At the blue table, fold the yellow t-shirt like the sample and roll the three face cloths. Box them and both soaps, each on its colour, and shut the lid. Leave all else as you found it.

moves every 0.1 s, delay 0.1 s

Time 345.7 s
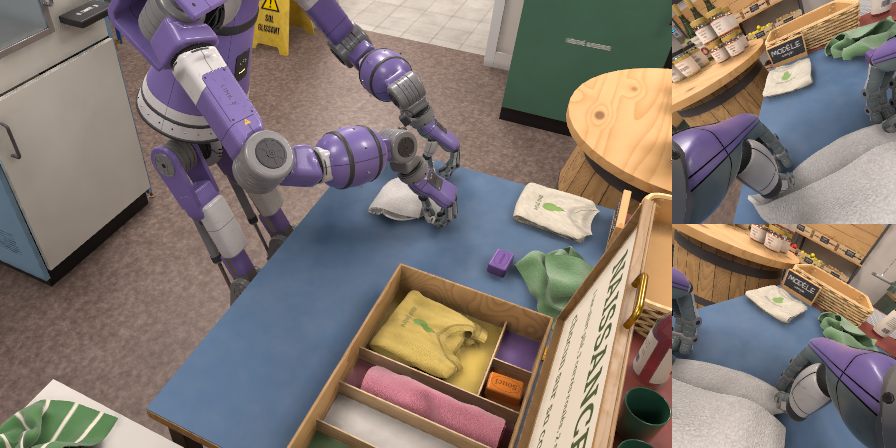C542 R552721508499599516596505473002t517543621i521559624m504560625r487557622e464659470 L558722546492599485401494511000t516456621i520445623m504441624r487443621e504675624

Rt501514494i499490497m500494498r500499500 Lt503484492i500511496m500504499
Rt502524487i499484493m500491496 Lt505478487i499517492m500505498r500501501
Rt503526486i499482493m501490496r500499500 Lt505480488i499518492m501505498r500502501
Rt503530482i499479491m501488495r500499500 Lt504485492i501515494m501504499r500502500
Rt503531481r500499500 Lt505481490i503518493m501505499r500502500
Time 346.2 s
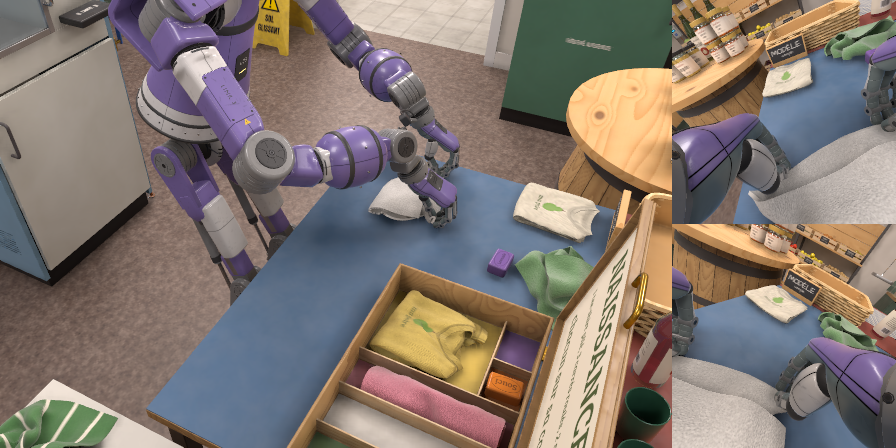C542 R552721508499599516596505473000t517544621i521558624m504558624r487556622e464659469 L558722546492599485401494511000t514449618i518443624m504445622r487445622e504675624

Ri500478490m501488495r500498500 Lm500505498
Rt505530483i503479491 Lt504483491i497516493m500505498r500501500
Rt505532481i502477490m501488495 Lt504483491m500506498r500502500
Rr500499500 Lt505477486i497519491m500508497
Rt504533480i501476489m500487494r500499500 Lt507475484i499521490m501509496
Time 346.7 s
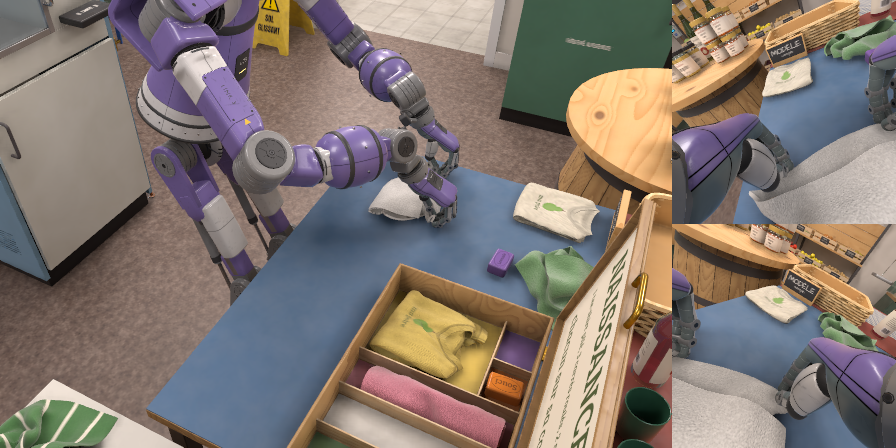C542 R552721508499599516596505473000t517544621i518558625m504557624r487554622e464659469 L558722546492599485401494511000t514448619i521446624m504445623r487447621e504675624

Rr500498500 Li499522489m501510496
Lt507475483m501510495r500501500
Rt502533479m502489495 Lt507474483i498522489
Rt502527482r500499500
Ri497479489
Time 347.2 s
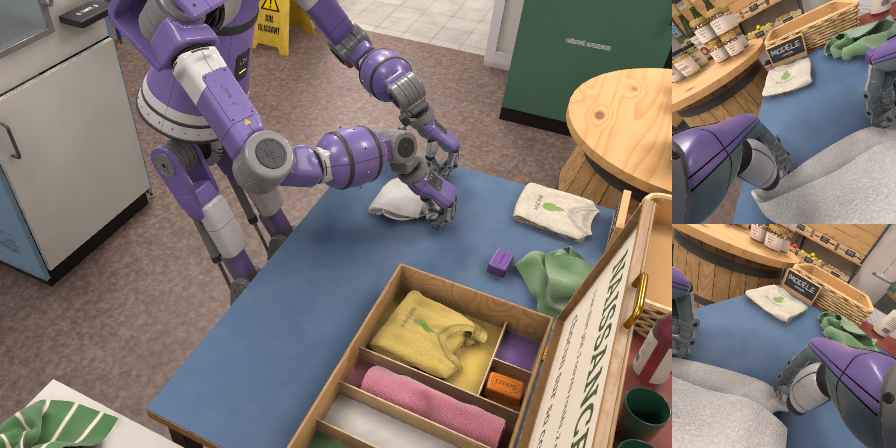C542 R552721508499599516596505473000t519551620i523555624m503554624r487552622e464659470 L558722546492599485401494511000t513447619i522448624m503446623r487449621e504675624

Ri496478489
R500500499 L500499500t506478486i498519490m501509496
R500498499 L500496500t504492496i499510496m501504499r500497501
R500495499500500499500 L500492500500500499500t502511504i499498500m500497501r500493500
R500493499 L500491500t502518505i500494501m500495501r500492500
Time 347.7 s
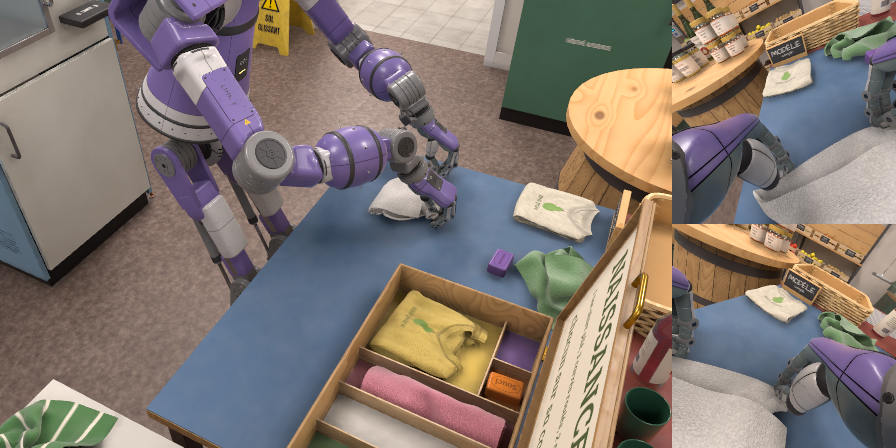C542 R552721508499599516596505473000t519551620i523556625m504554624r487551622e464659469 L558721546492599485401494511000t513448619i522447625m503446624r487447622e504675624

R499493499500500498500 L499491501500500499500t502518505i499493501m500494501r500493500
R500494499 L499491502500501498500m501495501r500495500
R499494498499501499500t502527482 L499491502t500507501i500496500m501496500r500496500
R499493498499500498500 L499491503500501498500t500504500i500497500m500497500r500497500
R499494498 L499490503500502497500t500504500i500496500m500497500r500497500
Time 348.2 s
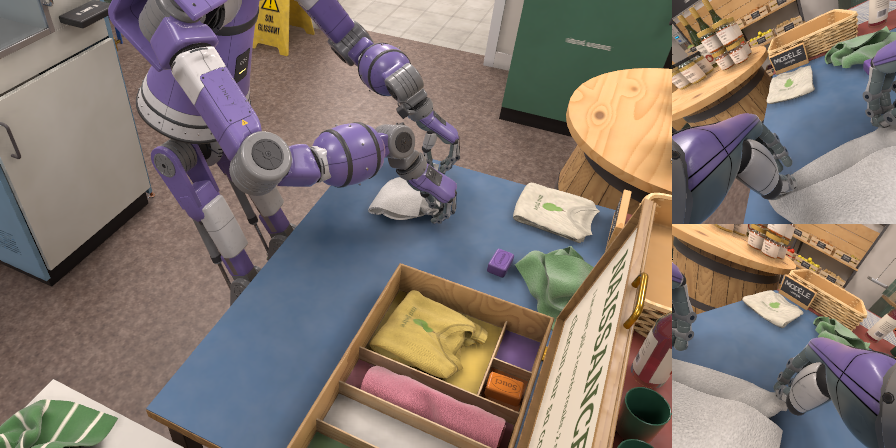C542 R552717507502599515596502472000t519551619i523556625m504554624r487551622e463659468 L557716546495599485401496512014t515468625i521439625m504438625r487437621e505674626

R499495497500500498500 L499490503500502497500t500504500i500496500m500497500r500497500
R499495498 L500493502
L500497502
L500499500500501500500m500499500
L500500500
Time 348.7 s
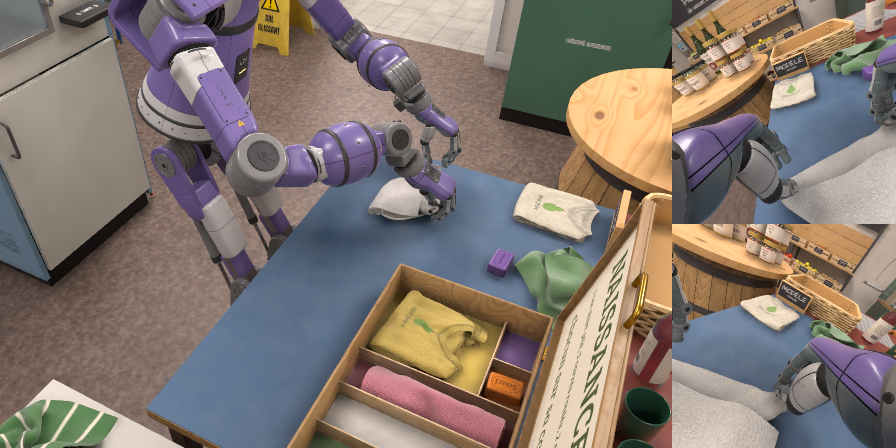C542 R551715506504599515596500472000t519551619i523556625m504554624r487551622e461658466 L557712547498599485401500514022t515472625i521434625m504435625r487434621e505673628

hold
L499501502t500502500i500498500m500498500r500497500
L499501504500502500500
L499501506500503500500t500504500i500496500m500496500r500496500
L500501506499504499500
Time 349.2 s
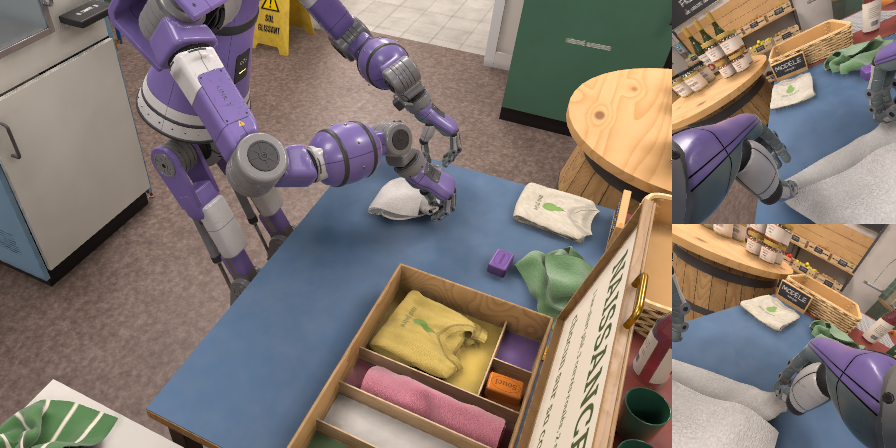C542 R551715507504599515596500472000t519551619i523556625m504554624r487551622e461658466 L557712549497599485401500517028t515474625i521432625m504432625r487431621e505672630

L499502506499504499500t500504500i500496500m500496500r500496500
L499502505500504500500
L500503504500504500500t500504500i500496500m500496500r500496500
L500503503500504500500
L499504503500504500500t500504500i500496500m500496500r500497500
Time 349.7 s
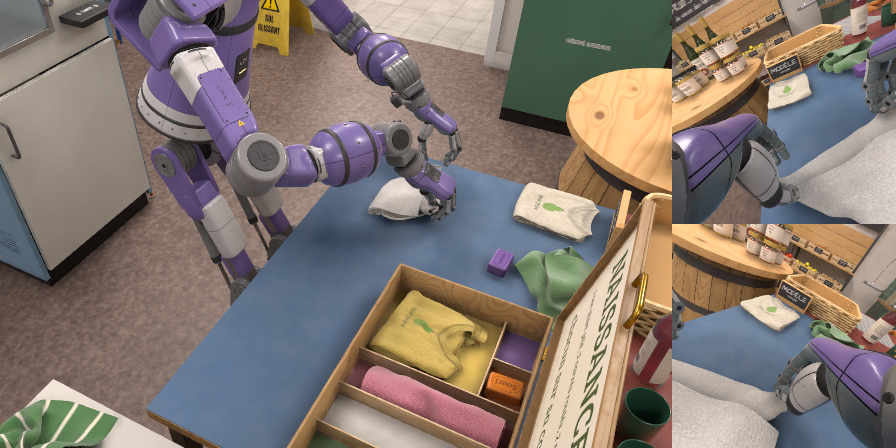C542 R551715507504599515596500472000t519551619i523556625m504554624r487551622e461658466 L557714551497599484403501523038t515479625i521427625m504427625r487426621e504671634

L500504502500504500500
L500507502
L500510501500501500500
L500514500e498500500
L500516499e498501499
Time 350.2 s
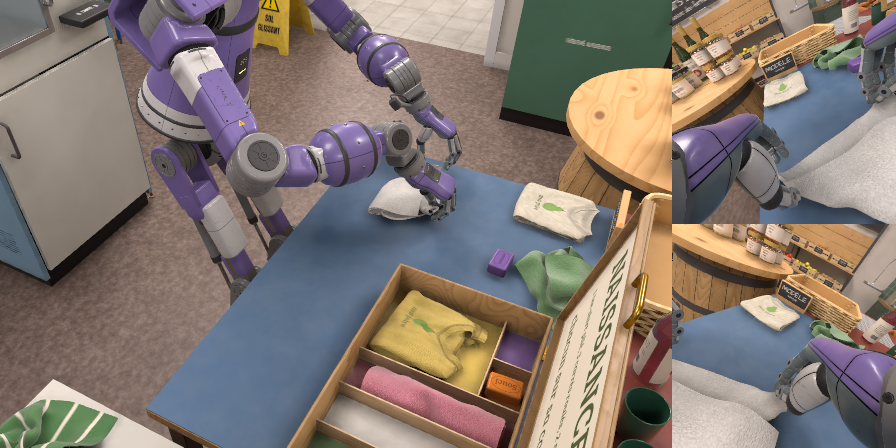C542 R551715507504599515596500472000t519551619i523556625m504554624r487551622e461658466 L557718552496599485404501528044t515482624i521423625m504423625r487424621e504670636

L500514500i500501500m500501500
L499510500
L500504500
Lt500499500
hold
Lt500497500i500502500m500502501r500502500
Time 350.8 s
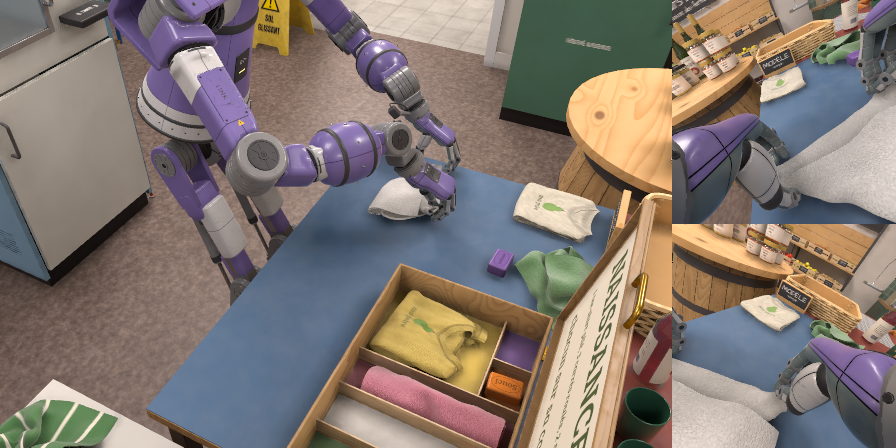C542 R551715507504599515596500472000t519551619i523556625m504554624r487551622e461658466 L557722552497599485404501527042t515482625i521424625m504425625r487424621e503671635

Lt501493499i500504499m500501500r500506500
Lt502481496i499511498m500505499
Lt502479495i499512498m500506499r500505500
Lt501486496m500506499r500503500
Lt500490497i500508498m500506499r500505500
Lt500497500i500504500m500505500r500506500
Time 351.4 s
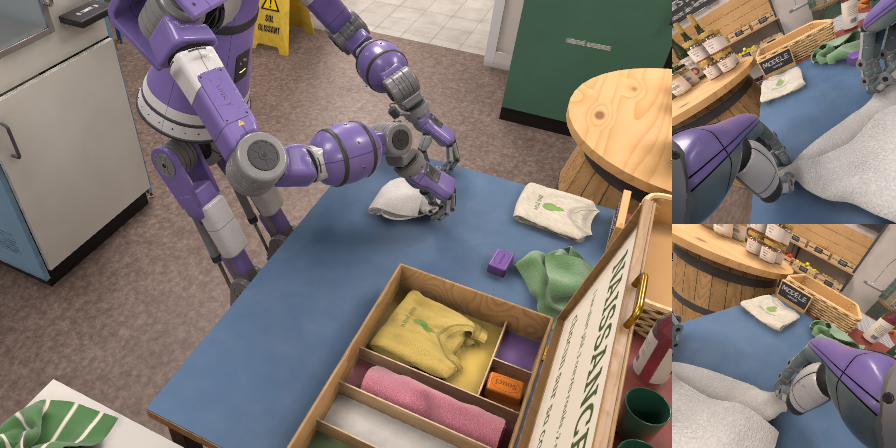C542 R551715507504599515596500472000t519551619i523556625m504554624r487551622e461658466 L557722552497599485404501527013t517461620i520437624m504431624r487430621e503671635

Lt499501501i500501500m500503500
Lt499501501i500502500m500503500r500505500
Lt499502501i500501500m500502500
Lt499500501i500502500m500502500
Lt500492498i500507498m500505499r500502500
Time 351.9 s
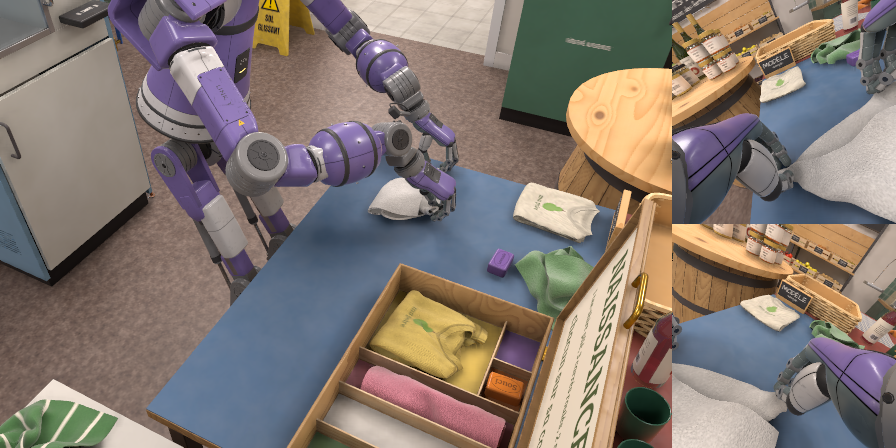C542 R551715507504599515596500472000t519551619i523556625m504554624r487551622e461658466 L557722552497599485404501527010t516461621i520438624m504434624r487437621e503671635

Lt501486495i500510497m500507499
Lt502477489i500516494m501510497r500502500
Lt503474486i500517493m501511496r500502500
Lt503473485i499518492m501511496r500502500
Lt503474485i498519492m500511496r500502500
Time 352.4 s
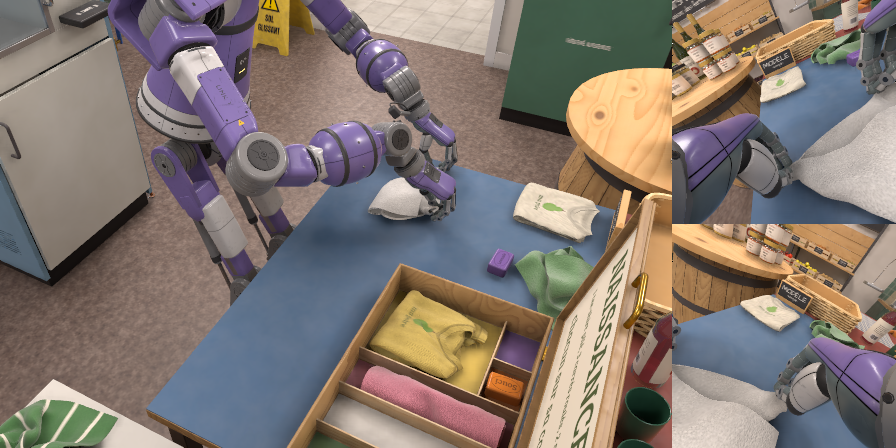C542 R551715507504599515596500472000t519551619i523556625m504554624r487551622e461658466 L557722552497599485404501527001t517456620i522441623m504438624r487440621e503670635

Lt503473484i498521491m500511496r500502500
Lt504473484i500522491m500511496r500502500
Lt504472483i500522490m501511496r500502500
Lt504471483i501523490m501511496r500502500
Lm501511496r500502500
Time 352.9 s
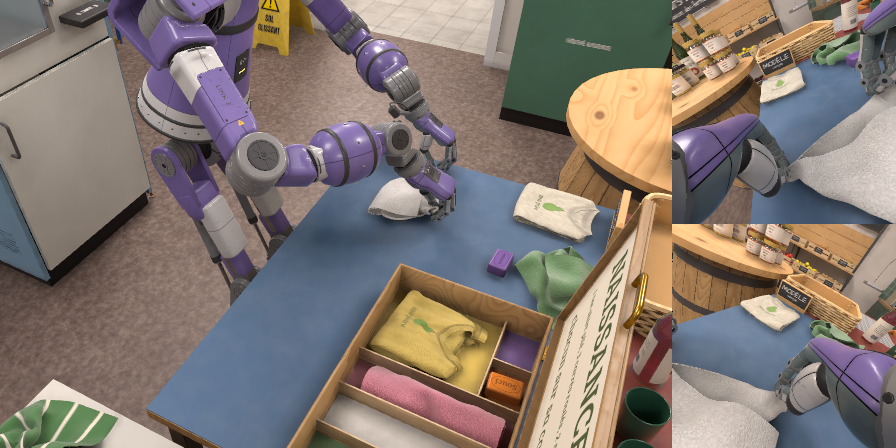C542 R551715507504599515596500472000t519551619i523556625m504554624r487551622e461658466 L557721552497599484404501528000t515454620i517441624m504440624r487444621e503670635

Li503524490m501512496r500502500
Lt505474484i502525489m501513495r500502500
Lt504478486i502524489r500502500
Lr500502500
Li499525488m500505498r500502500
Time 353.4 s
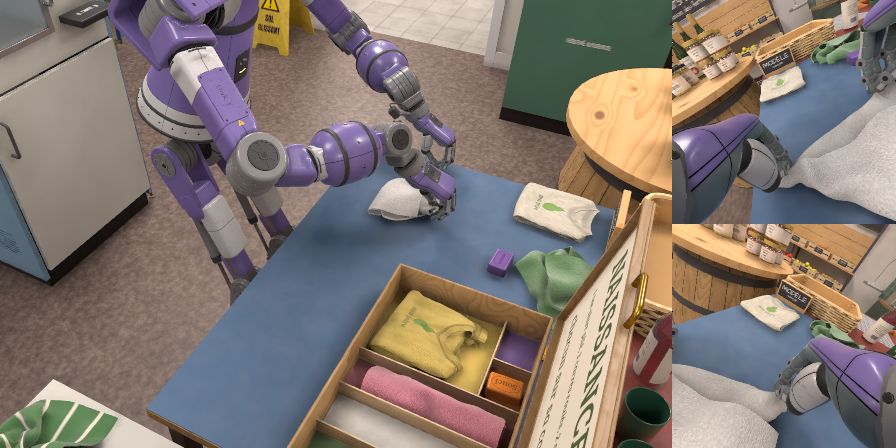C542 R551715507504599515596500472000t519551619i523556625m504554624r487551622e461658466 L557722552497599485404501528000t516446617i520442625m504450621r487447621e503671635

Lt504478486i499526488
R500497500 L500496500500501500500
R499493499499501499500 L500489500499502499500r500501501
R497488499499501497500 L501480498499503498500t504477485i497526487m501504498r500502500
R494485499499502497500e494496491 L501476497499503498500t503482490i497522490m501502499
R491483498499502496500 L501473495499505497500t503484491i497522491m500502500
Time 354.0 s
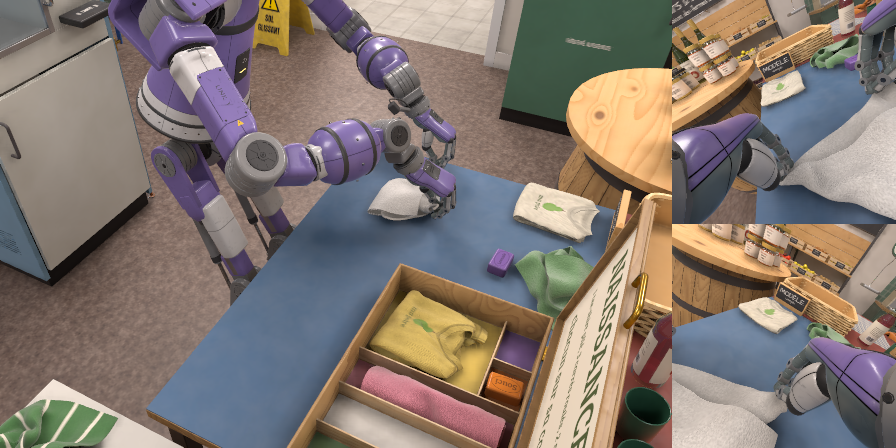C542 R551712506507599514596497471000t519551619i523556625m504554624r487551622e460657464 L557716551498599484405503530000t516446618i522443625m504452621r487449622e504669636

R489482496498502495500 L501473494498507496500t498513506i498502500m499495504r500502500
R486482495498502495500 L501474492498507495500t498510506i498506500m499499504r500503500
R484482494498502495500 L500476490498507495500i498508499m500500503r500503500
R486486494499501496500 L500481491498506496500t500494498i499511496m501502499r500498500
R488490496499501497500 L500485493498505497500t501489495i499512495m501503498
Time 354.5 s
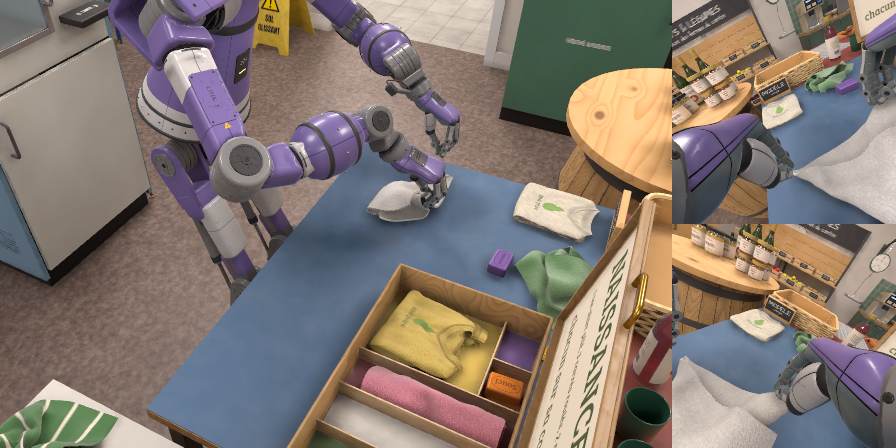C542 R544702503516598511594488468000t519551619i523556625m504554624r487551622e453656459 L558703547504598481409512541000t516454624i521445627m504451625r487452621e508666638

R494495498 L501493496t500495498i499508497m500501499
R498498499500500500500 Lt499501500i499506498m499500500
Li500505498
R500500500
L500500500i500505499
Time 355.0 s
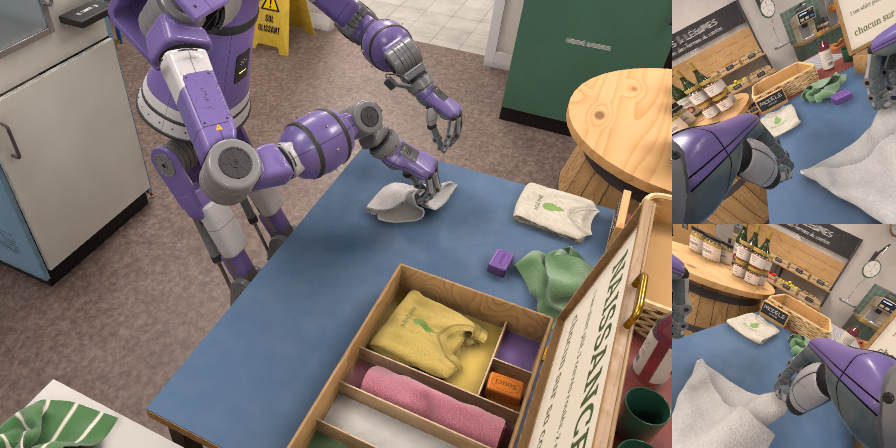C542 R542700503518598510594486468000t519551619i523556625m504555624r487551622e451656458 L558700546505598480411514544000t515454623i522445626m504451625r487449621e508665638

hold
R500499500 L502500501499500501500t499501500i499503499m500499500r500499500
R501497500 L504500501498500501500t499504500i499502499m500498500r500498500
R502495500500500499500 L506500502496501502500t499510501i500494500m500492501r500493500
R502494501 L508501503495501503500t499506501i500499500m500496501r500497500
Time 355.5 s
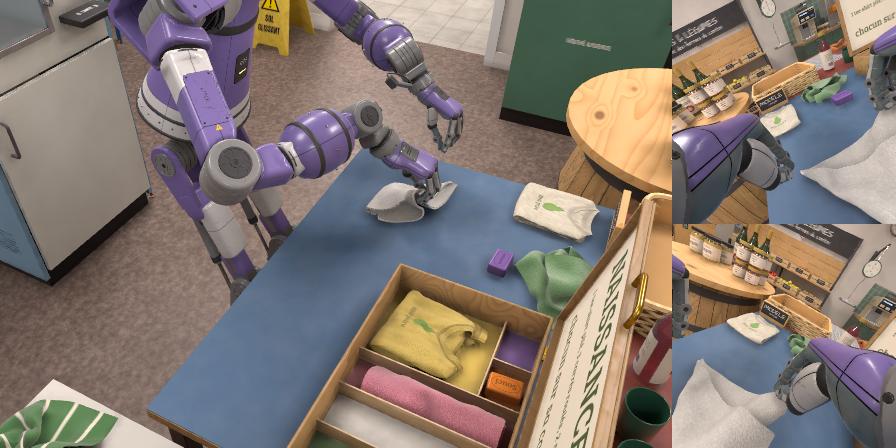C542 R542700503518598510594486468000t519551619i523556625m504554624r487551622e451656457 L559700546504598478411514543000t515455623i522446626m503450624r487448621e509665638

R501492501501501499500i496476488 L509501504494501504500t500509501i500494500m501493501r500493500
R502491501501501499500 L509501504493501504500t500503500i500499499m501498500r500498500
R502491501 L509502503493501504500t500507500i500494499m500493500r500493500
R502490501500500499500r500499500 L509502503493501505500t500501500i500499500m500498500r500499500
R502489501 L509501502494501505500t501505500i499495500m500493500r500494500
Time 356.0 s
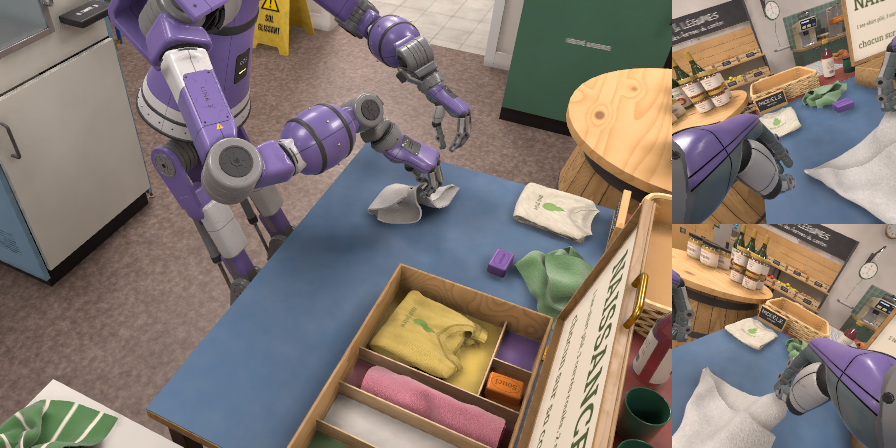C542 R543695503520597511593485467000t519551619i523556625m504554624r487551622e452655457 L563701547497594467411512544012t514467624i522439625m504440625r487439621e509662642

R502489500501500499500 L508501502494501504500t501501501i499499500m500498500r500498500
R503489501501500499500 L507502502494501504500t500507501i500493500m500493500r500493500
R503488501501500498500 L507502502493500504500t500501500i500499500m500499500r500499500
R503488501 L506502502493500504500t500506500i500494500m500494500r500494500
R502488500501500499500 L506503502493501505500t500500499i500500499m500500499r501500500
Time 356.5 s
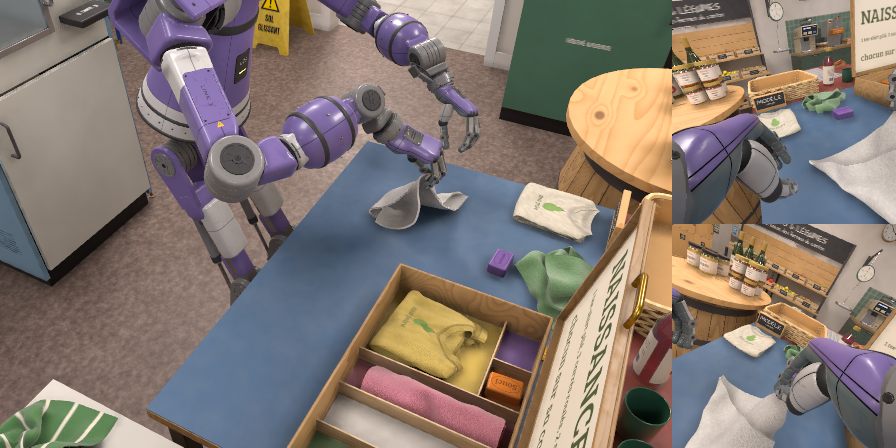C542 R545689504522597512593483466000t519551619i523556625m504554624r487550622e453653457 L567701548489589456411511544022t515472625i521434626m504434625r487434621e510660644

R502487501501500499500 L506503501492501505500t500506500i500495500m500495500r500495500
R502487501501501498500 L506503501491501505500t500501500i500499500m500499500r500499500
R503486501501501498500e503493497 L505503501491501506500t500506500i500494500m500494500r500494500
R503485501501500498500 L505503501491501506500t500501500i500499500m500499500r500499500
R503484500501500498500 L505504501492501506500t500506500i500494500m500494500r500494500
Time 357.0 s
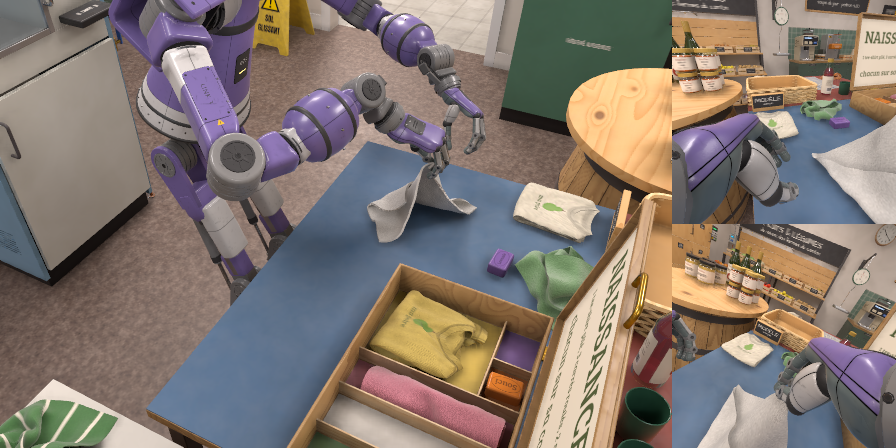C542 R546683504525596513592481465000t519551619i523556625m504554624r487550622e454652456 L569703548481581445411509544032t515476624i521430625m504430625r487429622e511658644

R502485500 L504506501492500505500t500502500i500499500m500499500r500499500
R502486501501500499500 L503503500493500504500t500506500i500494500m500494500r500494500
R502490501501500499500 L502503500494500504500t500506500i500494500m500494500r500494500
R501494500
hold
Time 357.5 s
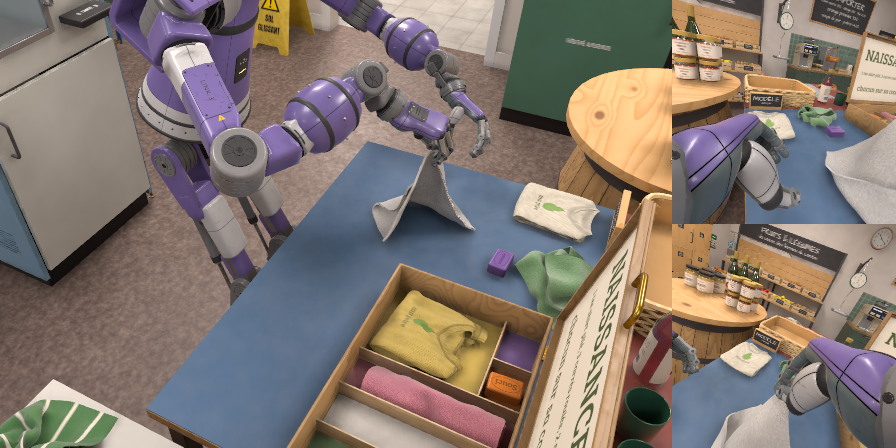C542 R547676504527595515591479465000t519551619i523556625m504554624r487550622e456649455 L571704548474571434410507544048t514485624i521421625m504421625r487421622e511659643

hold
L500500500
hold
hold
hold
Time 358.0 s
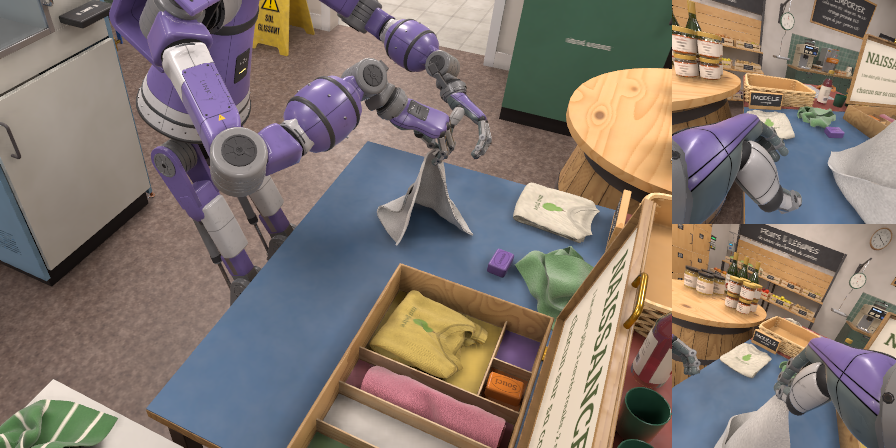C542 R547675504527595515591479465000t519551619i523556625m504554624r487550622e456649455 L571704548474571434410507544051t514486624i521420625m504420625r487419622e511659643

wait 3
R503501496500499500500 L498498500501501499500
R507503492500498499500 L496497499503501498500t501500500i500501500m500501500r500501500
R511505486499497499500 L493495498505501496500
R513507483498496499500 L491494497506501496500t500498500i499500500m500501500r500502500e503491507
R513508480498495499500 L489493497506501495500t500499500i500501500m500501500r500501500e502492507
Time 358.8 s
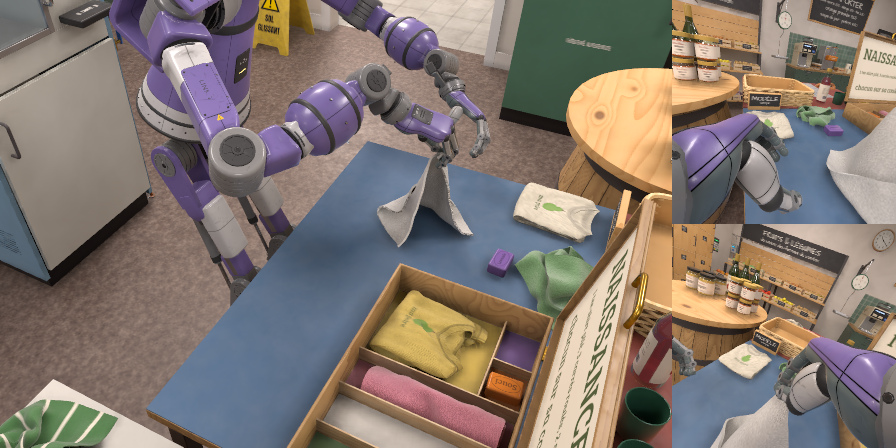C542 R551677500528595515592478468000t519551619i523556625m504554624r487550622e455648454 L569703548476575438411508545050t515486624i521421625m504421625r487420622e511657645

R512510480498495499500 L488494496506501495500i500501500r500501500e500495505
R512511480498495498500 L486494495507500495500t500494500i500504500m500502500r500501500e498499503
R511512480498495498500 L486495494507500495500t500498500i500502500r500502500
R510513480498496498500 L485495494506499495500t500493499i500504500m500502500
R509512480497496498500 L483495493506499495500t500501500i501500500m500501500
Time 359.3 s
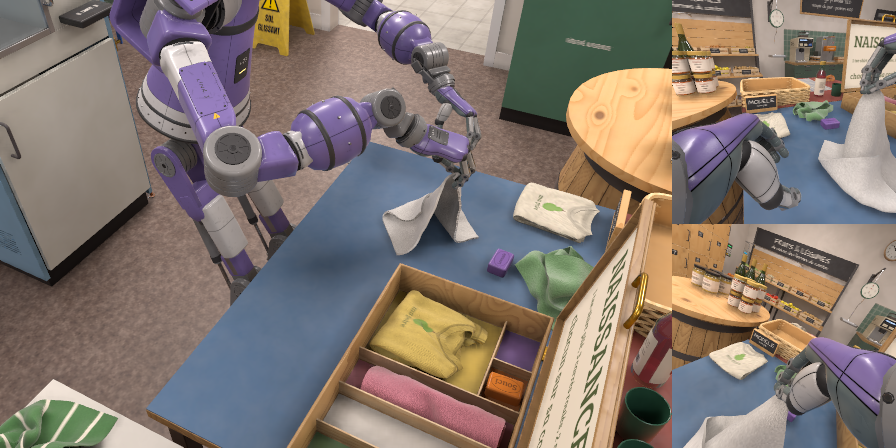C542 R556682491528595514594476477000t519551619i523557625m504554624r487550622e454647453 L563700546481583447412510546044t515482624i521424625m504423625r487422622e511656646

R508514480497496498500 L481495492506498495500i500499500
R507515480497496498500 L481496491506498495500t500502500i500499500m500501500r500501500
R506517480498496498500 L479497490506498496500i500501500
R506517481498496498500 L480497490506498496500i500501500m500500501r500502500
R506517482497496497500 L481498489506498496500t500495500i500503500m500501500r500501500
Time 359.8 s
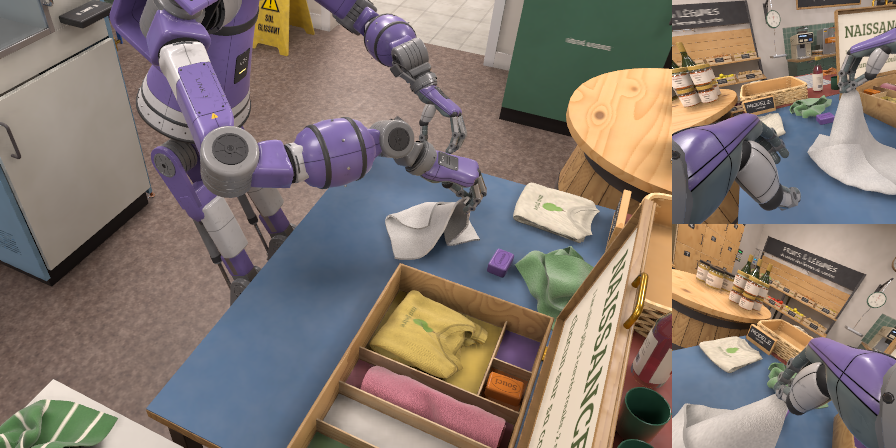C542 R561689481530595512595472485000t519551619i523557625m504554624r487550622e453647452 L554698542490589456411513545043t515482624i521424625m504424625r487423622e507662644

R506518483496496497500 L481499488506498496500t500499500i500501500m500502500r500501500
R505519484497496497500 L481500486506499496500t500494499i500504499m500503499r500501500
R505520485497496497500 L482500485506499497500t500501500i499500500m500501500r500502500
R504521486497496497500m501488495 L483499484506499497500i500500501m500501500r500501500
R503520488497496497500 L484499485506499497500t500502500i500499500r500501500
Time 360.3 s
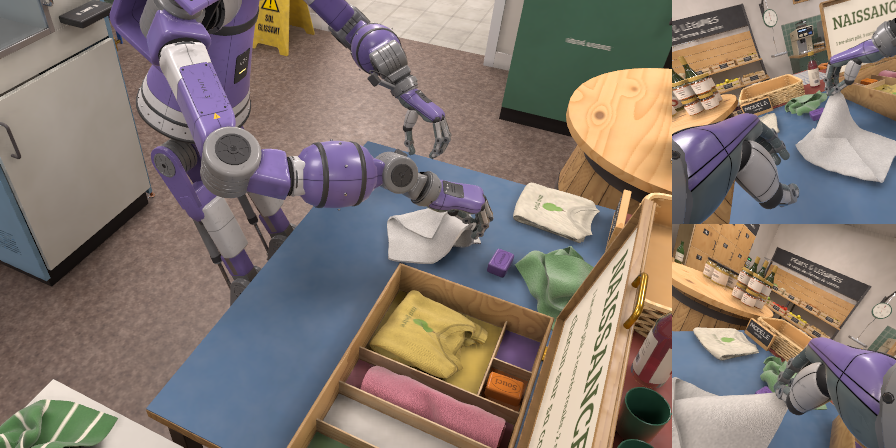C542 R564700472535593509594466495000t519551619i523557625m504554624r487550622e454648453 L544698535498594466411514543037t515478624i521427625m504426625r487426622e504671633

R502517490497497497500 L486499487505500498500
R502513492m500488494 L490500490504500498500
R501507496499499499500t501527482 L494501494
R501502499 Lt500500501
L500500500
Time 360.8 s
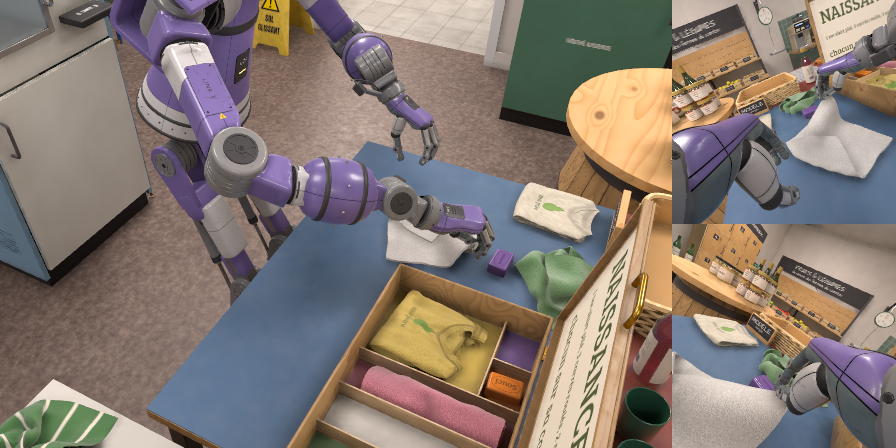C542 R565707468537592507593463500000t518551619i523557625m503553624r487550622e455648454 L539698530502596472411514544038t515479624i521427625m504427625r487426622e504674627

hold
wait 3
R500501500500499501500 L500500495501502501500
R500501500500497501500 L500500489503505502500t500501500m500499500r500499500
R501502501500494502500 L501500483504508503500e516495483
R501503500500493502500e520466495 L501500479505510504500i500499501m500499500
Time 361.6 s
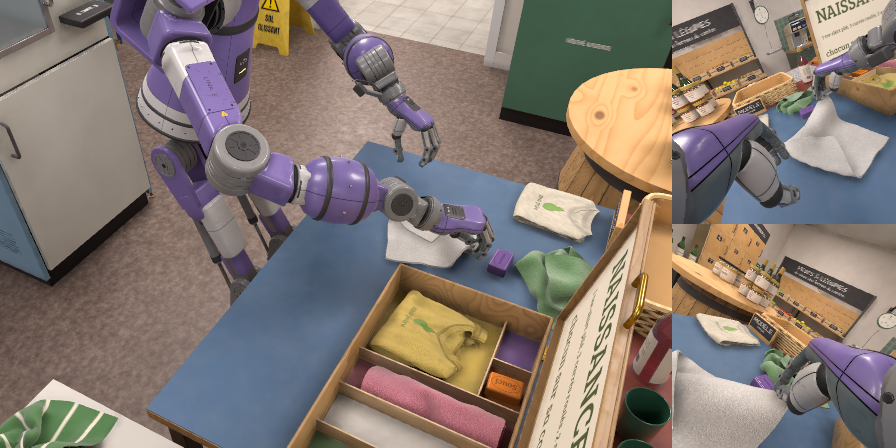C542 R565707468536593508593463503000t518552619i523557625m502553624r487550622e458644453 L539698527499597475413511548038t515480625i521427625m504426625r487426622e508673623

R502504505501492502500 L501501479506510504500t500501500r500499500
R500503500500493502500 L502502479506510504500
R499502492499495502500 L502503480505510504500t500501500i500499500m500499500r500499500
R498502490499494503500e528468514 L503502479505511503500t500499500i500501500m500501500r500501500
R500501494499493503500e526477516 L503502478506511504500t500501500i500499500m500499500r500499500
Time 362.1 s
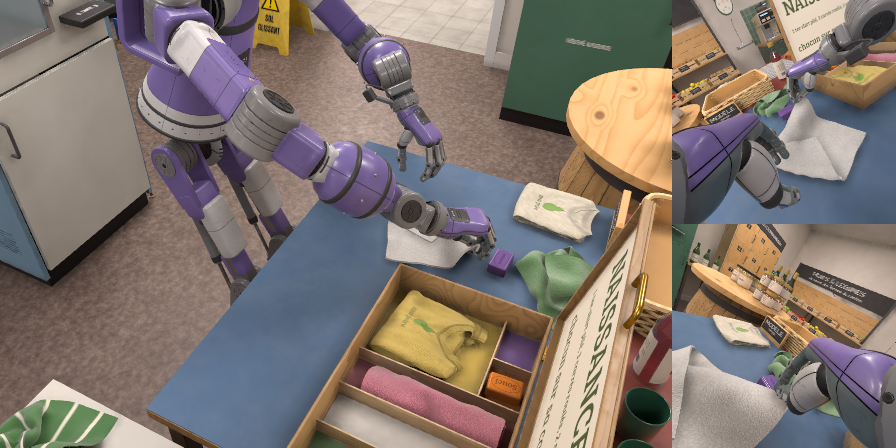C542 R566708468533594512593466513000t518552619i523557625m502553624r487550622e469628455 L540699518489598485422501562040t515481625i521425626m504426625r487425622e514671613

R501501496499492503500e519488514 L505503478506512504500t500500499i500501500m500501500r500501500
R499504497499492503500e511500510 L505504478506512504500t500502500i500498500m500498500r500498500
R499504498499492503500e507505508 L505504478506512504500t501500500i500500499m500499500r500500499
R500504498499493503500e505508508 L506503479506511504500t500502500i500498500m500498500r500498500
R500505498500493503500e505511508 L506505480506511504500
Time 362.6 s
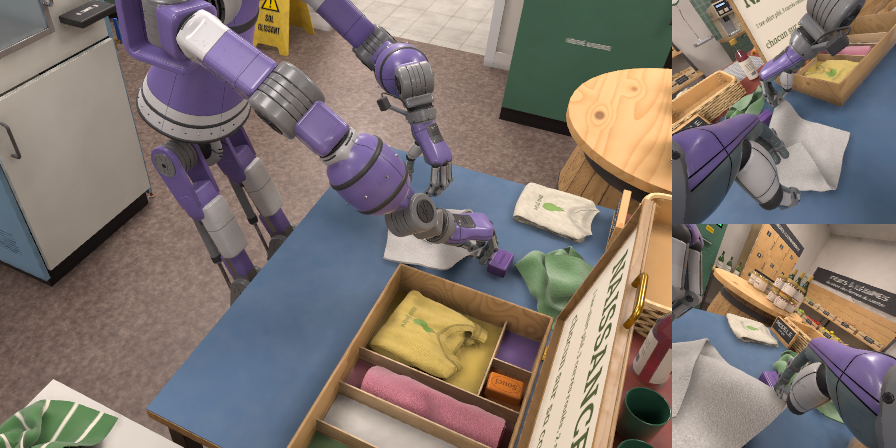C542 R566709466527595515591470527000t518552619i523557625m503552624r487550622e478624462 L542701506479598500438487578042t515482624i521425625m504424625r487424621e522664596

R500505497500493503500e505512508 L507506479506510503500m500499500
R499506497499494502500 L509508479506509503500
R500505497499496501500 L511509478506508503500
R500505497499496501500 L512510478506509503500
R500506498500496501500 L510512481506509503500
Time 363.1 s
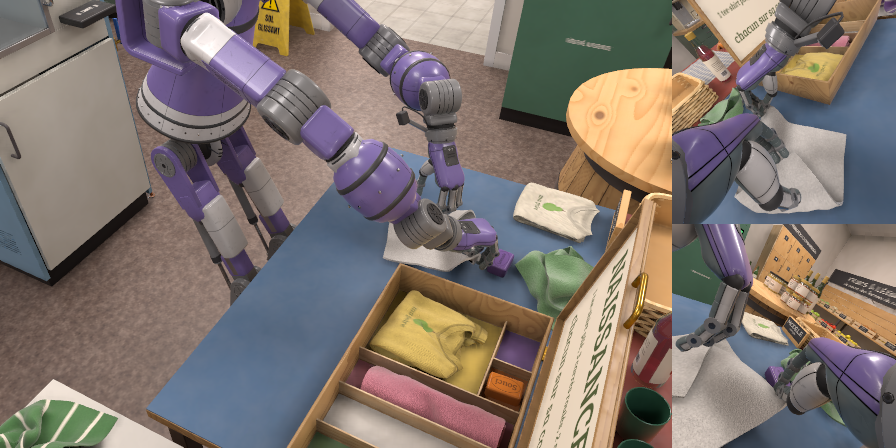C542 R566711464522596516589474536000t518552619i523557625m503552624r487550622e480628465 L546704497474596514453475584045t515483624i521423626m504423625r487423622e524658581

R500504498500496501500 L508513485507508503500
R500502499500497501500 L505514491505506502500
R500501499499498501500 L503515496503504500500
L501517500
L500517500500500500500e499499497
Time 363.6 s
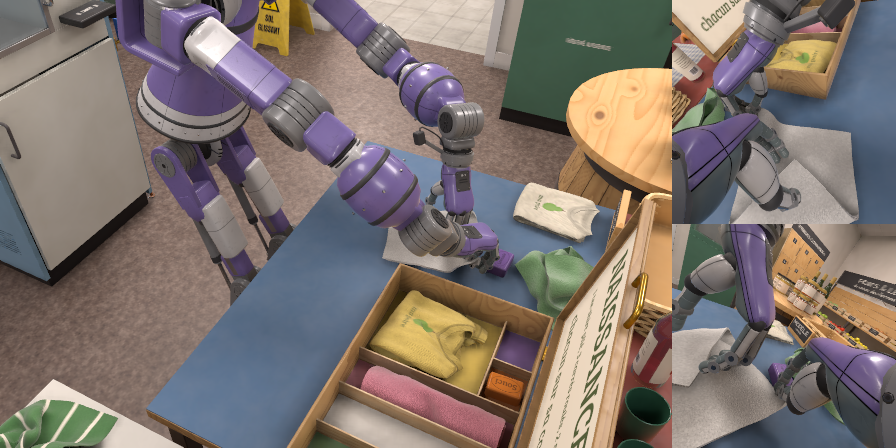C542 R566713463519597517587476542000t518552619i523557625m503552624r487550622e481634469 L549711491472592526465465587045t515483624i521423626m504423625r487423622e522651565

L500516500e500497498
L501510500e501497499
L499505503e502501505
L498503508r500499500e506504513
L496502512e507507520
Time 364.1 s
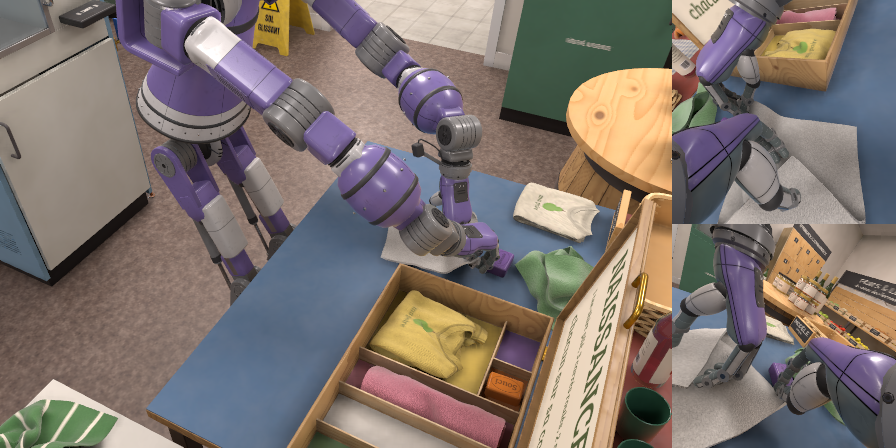C542 R566713463519597517587476542000t518552619i523557625m503552624r487550622e481634469 L549717491472592526465465587045t515483624i521423626m504423625r487423622e522650566

L494502516e507509523
L493501517
L494501517
L494501516
L494500517r500501500
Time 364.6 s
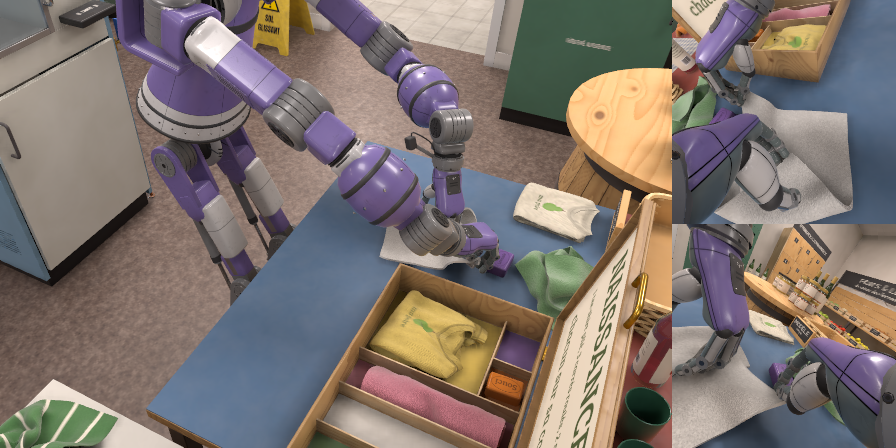C542 R566713464519597517587476542000t518552619i523557625m503552624r487550622e481634469 L546718498473593526465465587045t515483624i521423626m504423625r488422622e525654575

L493500518
L493500519
L493500518e499509521
L493500519
L492500519
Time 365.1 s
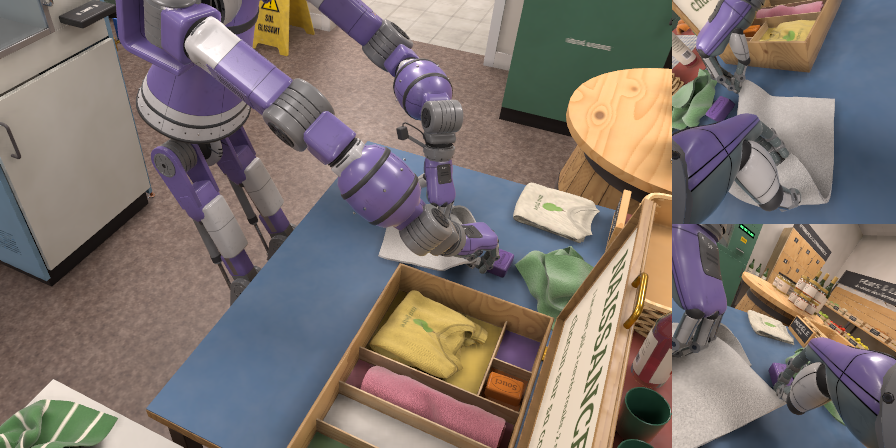C542 R566713464519597517587476542000t518552619i523557625m503552624r487550622e481634469 L543718507473593526465465587045t515483624i521423626m504423625r488423622e526658587

L493500520
L492501520
L493500521
L492500522
L492500522
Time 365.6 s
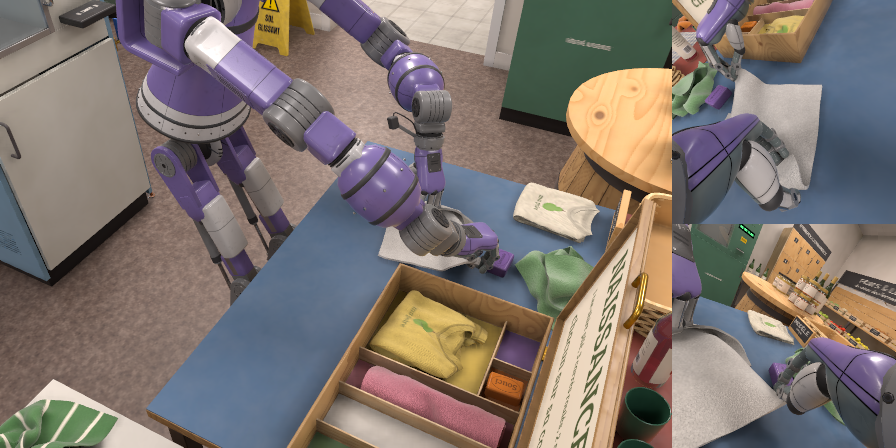C542 R566713464519597517587476542000t518552619i523557625m503552624r487550622e481634469 L538718518473593526465465587045t515483624i521423626m504423625r488423622e525661598

L492500522
L492500522
L492500521
L492501519
L493499517499499499500
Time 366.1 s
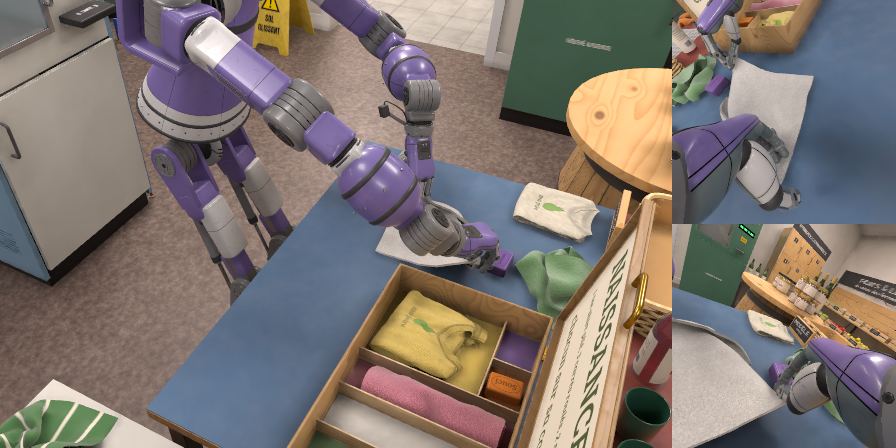C542 R566713464519597517587476542000t518552619i523557625m503552624r487550622e481634469 L534718529473593526465465587045t515483624i521423626m504423625r488423622e524662611

L493497516496497498500
L493492515493495497500
L493487514491494497500
L495484511491495497500
L496486508493496497500
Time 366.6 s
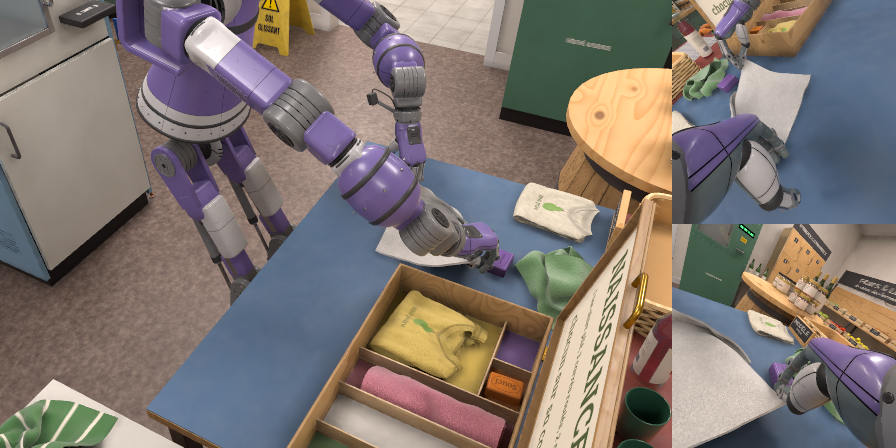C542 R566713464519597517587476542000t518552619i523557625m503552624r487550622e481634469 L530714537475595516458474587045t515483624i521423626m504423625r488423622e520661624

L497491505496497498500
hold
hold
hold
R500502500t502525484m502490495
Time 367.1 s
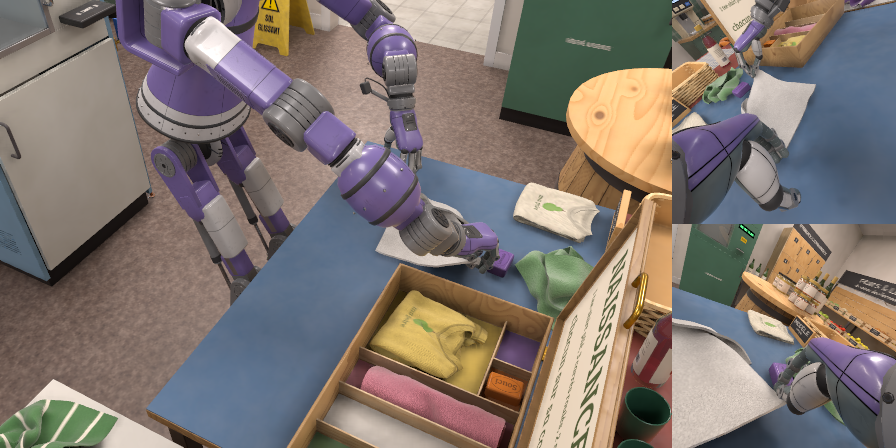C542 R566713464519597517587476542000t518552619i523557625m503552624r487550622e481634469 L529711539478597509454482587045t515483624i521423626m504423625r488423622e519660630

R499504500500502500500t501516491i497482492m502494497r500502500
R499505501t498496502i498494498m501502500r500507500e495501495
R499503501500503500500t497485505i498500500m501505501r500507500e494500493
R498503502t496478505i499504500m501510501r500509500e495498493
R498500502500502500500t495480505i499499499m501507501r500503500e495495493
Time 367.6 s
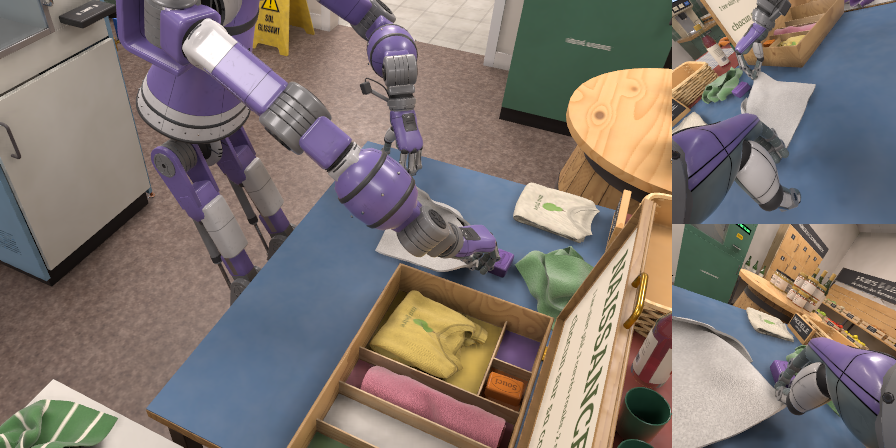C542 R565715464519597516589476539000t519547621i521559626m503555625r487557622e480635467 L529710538478597509454481587045t515483624i521423626m504423625r488423622e519660630

R497502502500502500500t496482502i500505500m501510500r500506500
R498498501500504500500t499496500i500502500m500502500r500503500 L500499500t500499500i500502500r500501500
R496495504501507501500t500497499i500506500m500504500r500506500 L500499500498497499500i500501500m500501500
R495487505501510502500t501501500i500503500m500501500r500503500e487478479 L501498499496493498500t500498500i500502500m500502500r500502500
R492481507502512503500t500497500i500506500m500504500r500505500 L502497498495491497500t500494499i500504499r500502500
